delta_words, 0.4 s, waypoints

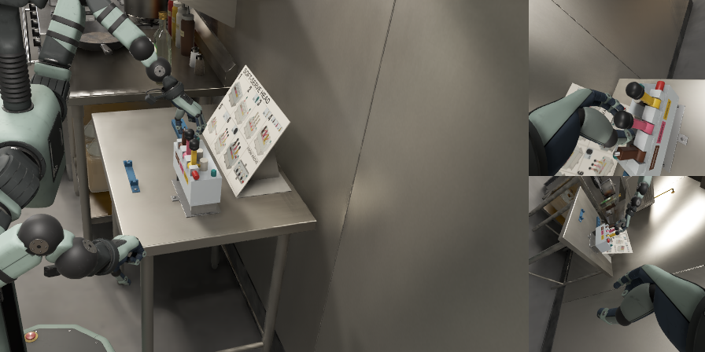R -180 836 869, 32 93 20, 21 -27 94, 28, tips 13 11 104, 13 67 106, 5 37 62, -8 34 55. L -132 867 1485, -1 100 0, -99 -1 14, 34, tips 12 -16 105, 20 -62 106, 6 -63 106, -8 -34 55. Base. Camera 1954, 6 56 83, 99 -10 0

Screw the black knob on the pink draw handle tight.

R right 1 down 1 near 1 open 1t500500500i500499500m500500499r500500500 L right 1 near 1 ccw 51 tipright 1 open 1t500501500i500501500m500501500r500500500 B500500500
